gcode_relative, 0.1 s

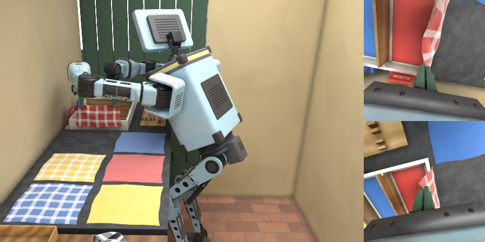R 433 128 941, -1 -2 -100, -45 89 -2, 2. L 595 216 941, 0 -1 -100, -44 90 -1, 2. Base. Camera -699 1609 1569, 40 -84 -36, -90 -44 3

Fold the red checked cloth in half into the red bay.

T1 G91 G1 X0.6 Y-2.8 Z-3.0 A0.0 B0.0 C0.0 S2.6
T2 G91 G1 X2.0 Y-3.2 Z-2.0 A0.0 B0.0 C0.0 S2.6
